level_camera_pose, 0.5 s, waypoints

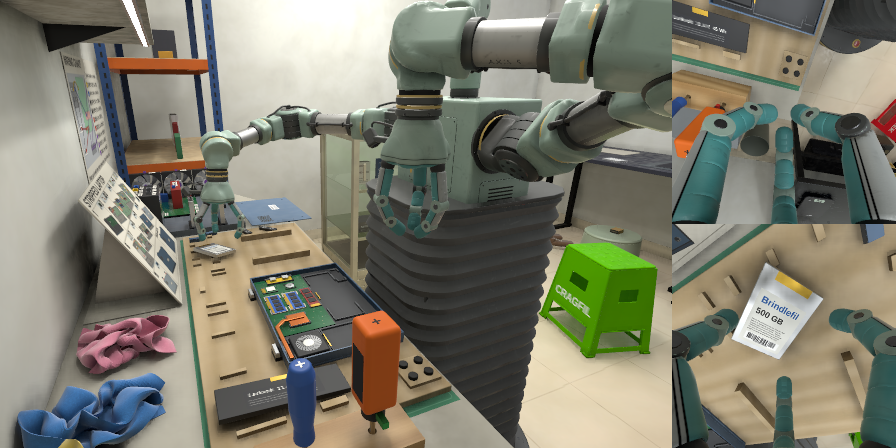R -338 398 1050, -5 99 -11, 56 12 82, 92, tips 0 -54 146, 47 27 146, -46 27 146. L 108 190 531, 0 100 0, 38 0 92, 16, tips 0 16 147, 14 -8 147, -14 -8 147. Base. Camera 467, 0 33 94, 100 0 0
R416599513495599489556512582092t500500500i500500500m500500500 L527547383500600500538500592016t500500500i500500500m500500500 B500500500

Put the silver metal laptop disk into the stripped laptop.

R415607512495599489556512582092i500501500
